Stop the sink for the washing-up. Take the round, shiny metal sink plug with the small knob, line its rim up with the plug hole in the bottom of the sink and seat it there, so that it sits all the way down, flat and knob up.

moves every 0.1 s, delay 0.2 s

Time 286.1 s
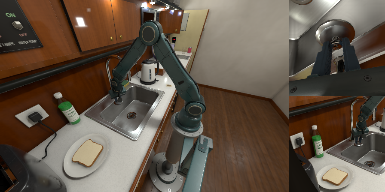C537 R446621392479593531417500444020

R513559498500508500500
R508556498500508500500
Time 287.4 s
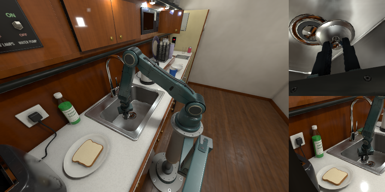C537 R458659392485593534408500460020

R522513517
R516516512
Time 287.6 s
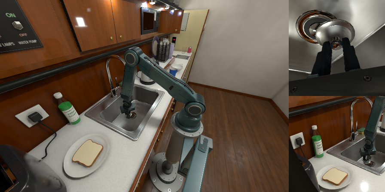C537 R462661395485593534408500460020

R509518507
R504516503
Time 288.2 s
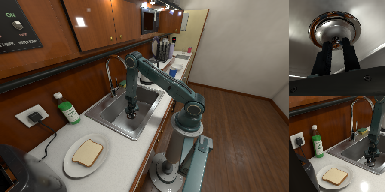C537 R468669400485593534408500460020

R500503499500500500540
hold
hold
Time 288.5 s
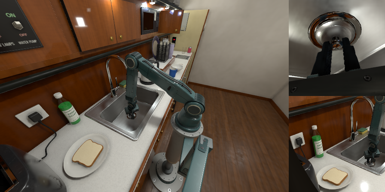C537 R468669400485593534408500460020

hold
hold
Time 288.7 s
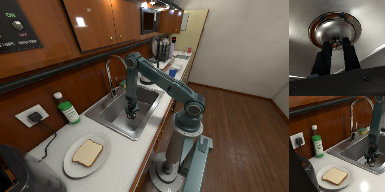C537 R468669399485593534408500460031

hold
R500499500
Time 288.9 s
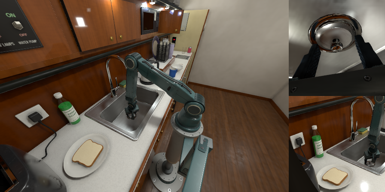C537 R468670399485593534408500460060

R501494499
R502487497
R503477493
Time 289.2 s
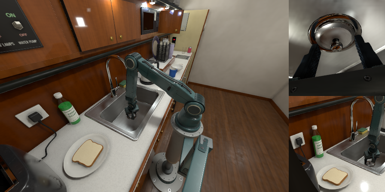C537 R468670399485593534408500460060

R505468488
R507459482499500499500
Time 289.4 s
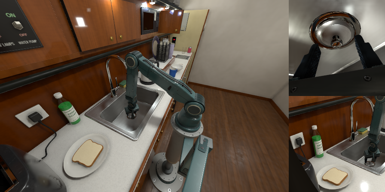C537 R468667399485593534408500460060

R510453477
R511451474498500499500
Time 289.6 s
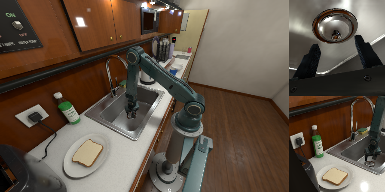C537 R469660396485593534408500460060

R512452473
R511455474498500499500
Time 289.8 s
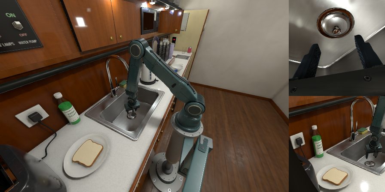C537 R471651391485593534408500460060

R510460477
R507470483
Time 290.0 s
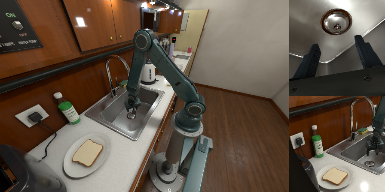C537 R474641386486593533408500460060

R504480489
R502490495
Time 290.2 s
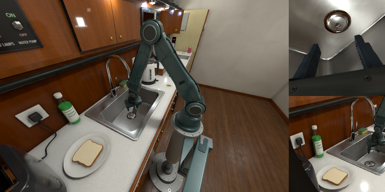C537 R475634382486594532408500460060

R501496498
hold
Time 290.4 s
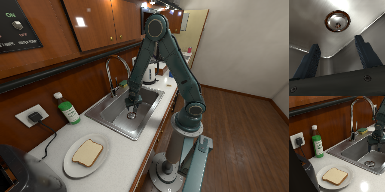C537 R476630380486594532408500460060

R500500500
hold
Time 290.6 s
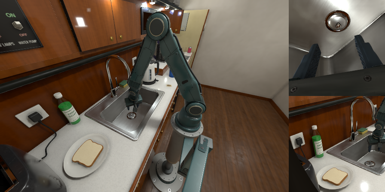C537 R476630380486594532408500460060

hold
hold
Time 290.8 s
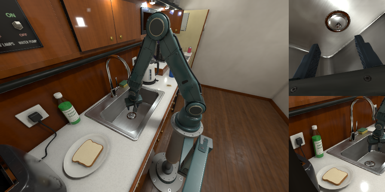C537 R476630380486594532408500460060

hold
hold
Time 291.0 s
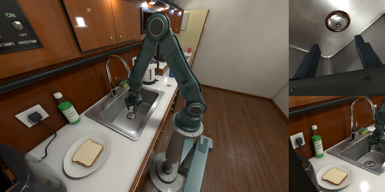C537 R476630380486594532408500460060

hold
hold
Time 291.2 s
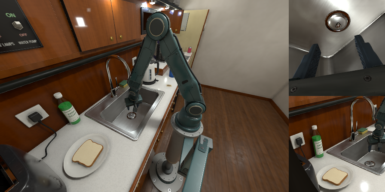C537 R476630380486594532408500460060

done
